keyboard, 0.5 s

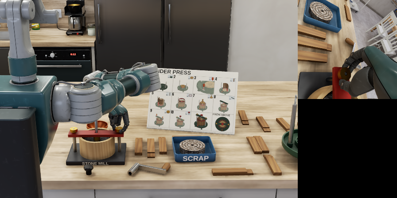R -127 752 1650, -2 100 -3, 88 0 -48, 22, tips 16 28 124, 23 67 125, 6 64 124, -10 43 56, -22 42 51. Base. Camera 879, 0 35 94, 100 0 0

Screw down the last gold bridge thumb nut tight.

> q16 z7 thumb -3 -18 4 index 2 14 3 middle 0 10 2
